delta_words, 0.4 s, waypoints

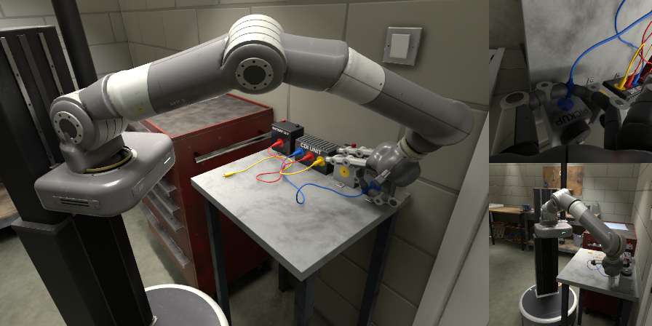R 307 463 671, -27 86 43, -60 -50 63, 5, tips 0 -17 157, 30 126 156, 0 11 159, -30 127 155. Base. Camera 1356, -2 47 88, 100 5 0

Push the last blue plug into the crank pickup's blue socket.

R right 5 away 2 tipaway 0 close 5t500516490i500500500m500474481r500499501 B500500500
